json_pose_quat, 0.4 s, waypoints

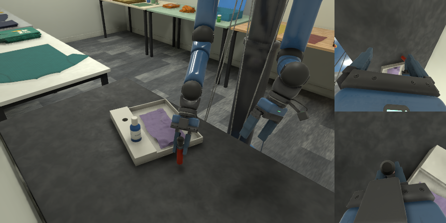R 619 105 859, 57 30 -76, 46 -89 0, 26. L 464 292 951, 43 -15 -89, 84 -29 45, 94. Base. Camera 1081 500 1434, -59 -59 -56, -71 71 1
{"right": {"position": [0.619, 0.105, 0.859], "rotation": [0.082, -0.913, -0.222, -0.334], "gripper": 0.026}, "left": {"position": [0.464, 0.292, 0.951], "rotation": [0.191, 0.792, 0.565, 0.133], "gripper": 0.094}, "base": [0.000, 0.000, 0.000]}

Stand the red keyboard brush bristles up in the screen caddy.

{"right": {"position": [0.614, 0.065, 0.912], "rotation": [0.078, -0.914, -0.221, -0.331], "gripper": 0.000}, "left": {"rotation": [0.190, 0.791, 0.565, 0.135]}}
